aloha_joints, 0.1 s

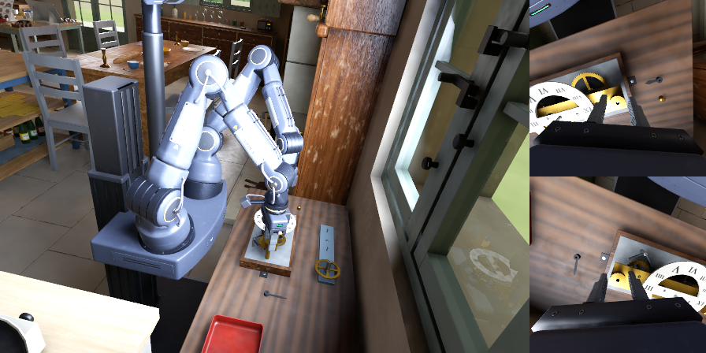R joints -72 50 -65 120 36 46 143, 360 -90 103, 0 0 -100, -41 91 0, 37. L joints 9 27 29 123 -44 50 -150, 360 144 103, 0 0 -100, 37 93 0, 38. Torso joints 465. Base. Camera 404 -833 750, -10 86 -50, 98 18 12
[0.163, 0.471, 0.506, 2.142, -0.769, 0.864, -2.619, 0.34, -1.260, 0.879, -1.137, 2.094, 0.634, 0.802, 2.499, 0.34, 0.465, 0.000, 0.000, 0.000]

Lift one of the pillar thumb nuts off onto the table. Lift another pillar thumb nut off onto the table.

[0.228, 0.487, 0.585, 2.142, -0.806, 0.891, -2.989, 0.34, -1.310, 0.972, -1.233, 2.093, 0.761, 0.874, 2.791, 0.34, 0.465, 0.000, 0.000, 0.000]
